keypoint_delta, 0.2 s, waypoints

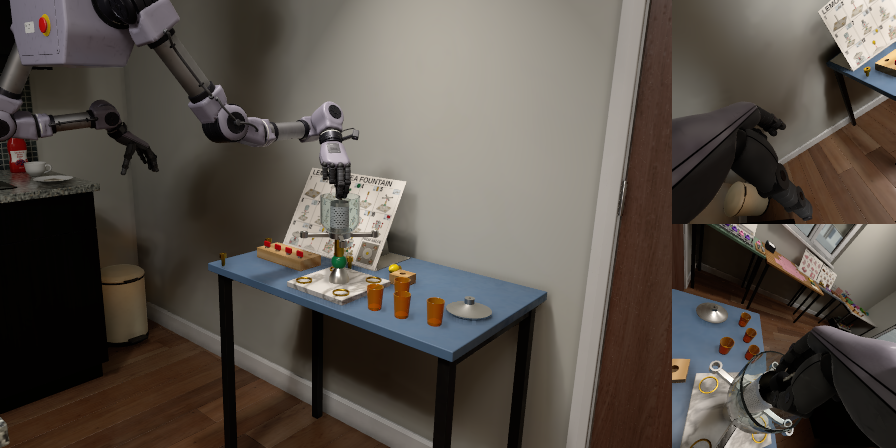R 16 286 1522, 0 100 0, 23 0 -97, 23, tips 14 26 124, 22 64 125, 5 63 126, -12 43 56, -28 40 51. L -668 293 1918, 0 100 0, -65 0 -76, 96, tips 15 12 123, 26 -105 124, 5 -106 125, -16 -106 122, -40 -102 103. Base. Camera 562, 0 24 97, 100 -1 0

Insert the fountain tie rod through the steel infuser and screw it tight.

R500500501498500503502500495t500500500i500501500m500501500r500500500l500499500 L500500500 B500500500
